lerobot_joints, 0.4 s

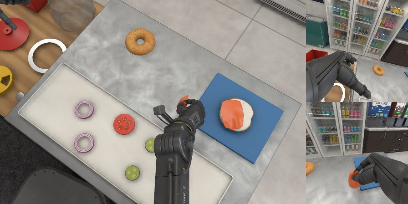R joints 11 77 -25 106 44 -36 92, 540 -398 994, 40 48 -78, 77 -64 0, 0, tips 12 34 104, 14 47 105, 6 38 53, -8 36 47, -18 35 43. L joints 55 49 -51 117 52 -57 95, 553 92 1118, 13 -77 -63, -96 -24 10, 81, tips 13 10 103, 18 -89 104, 3 -89 105, -11 -90 102, -24 -88 86. Torso joints 786. Base. Camera 254 -452 1765, 31 16 -94, 42 -91 -1
{"right_j1.pos": 11.1, "right_j2.pos": 77.2, "right_j3.pos": -24.6, "right_j4.pos": 106.4, "right_j5.pos": 44.3, "right_j6.pos": -35.8, "right_j7.pos": 91.6, "right_grip.pos": 0, "right_thumb_x.pos": 12.5, "right_thumb_y.pos": 33.9, "right_thumb_z.pos": 103.8, "right_index_x.pos": 13.7, "right_index_y.pos": 47.5, "right_index_z.pos": 105.1, "right_middle_x.pos": 5.8, "right_middle_y.pos": 38.1, "right_middle_z.pos": 53.4, "right_ring_x.pos": -8.3, "right_ring_y.pos": 36.3, "right_ring_z.pos": 47.1, "right_little_x.pos": -18.4, "right_little_y.pos": 35.2, "right_little_z.pos": 42.9, "left_j1.pos": 55.1, "left_j2.pos": 49.5, "left_j3.pos": -51.1, "left_j4.pos": 116.7, "left_j5.pos": 52.2, "left_j6.pos": -57.4, "left_j7.pos": 94.6, "left_grip.pos": 100, "left_thumb_x.pos": 12.6, "left_thumb_y.pos": 10.3, "left_thumb_z.pos": 103.3, "left_index_x.pos": 17.7, "left_index_y.pos": -89.0, "left_index_z.pos": 104.3, "left_middle_x.pos": 3.3, "left_middle_y.pos": -89.5, "left_middle_z.pos": 105.3, "left_ring_x.pos": -10.6, "left_ring_y.pos": -90.1, "left_ring_z.pos": 102.1, "left_little_x.pos": -23.6, "left_little_y.pos": -87.9, "left_little_z.pos": 85.8, "t1.pos": 785.9, "forward.pos": 0.0, "left.pos": 0.0, "turn_left.pos": 0.0}

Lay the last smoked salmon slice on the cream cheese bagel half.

{"right_j1.pos": 24.5, "right_j2.pos": 67.2, "right_j3.pos": -25.5, "right_j4.pos": 82.8, "right_j5.pos": 47.2, "right_j6.pos": -40.1, "right_j7.pos": 81.5, "right_grip.pos": 0, "right_thumb_x.pos": 13.6, "right_thumb_y.pos": 42.5, "right_thumb_z.pos": 100.8, "right_index_x.pos": 15.5, "right_index_y.pos": 38.1, "right_index_z.pos": 101.2, "right_middle_x.pos": 5.8, "right_middle_y.pos": 38.0, "right_middle_z.pos": 53.2, "right_ring_x.pos": -8.3, "right_ring_y.pos": 36.5, "right_ring_z.pos": 46.7, "right_little_x.pos": -18.1, "right_little_y.pos": 35.2, "right_little_z.pos": 42.8, "left_j1.pos": 55.1, "left_j2.pos": 49.5, "left_j3.pos": -51.1, "left_j4.pos": 116.7, "left_j5.pos": 52.2, "left_j6.pos": -57.3, "left_j7.pos": 94.6, "left_grip.pos": 100, "left_thumb_x.pos": 12.6, "left_thumb_y.pos": 10.3, "left_thumb_z.pos": 103.3, "left_index_x.pos": 17.8, "left_index_y.pos": -89.0, "left_index_z.pos": 104.3, "left_middle_x.pos": 3.3, "left_middle_y.pos": -89.5, "left_middle_z.pos": 105.3, "left_ring_x.pos": -10.6, "left_ring_y.pos": -90.1, "left_ring_z.pos": 102.1, "left_little_x.pos": -23.6, "left_little_y.pos": -87.9, "left_little_z.pos": 85.8, "t1.pos": 785.9, "forward.pos": 0.0, "left.pos": -0.1, "turn_left.pos": 0.0}
